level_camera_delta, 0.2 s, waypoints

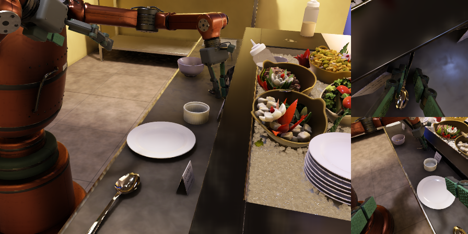R -211 229 801, 39 60 70, 90 -8 -44, 138. L 193 527 1214, 23 95 -19, -83 9 -55, 20. Camera 555, 1 47 88, 100 -3 0

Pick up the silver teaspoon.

R500500500 L502506499
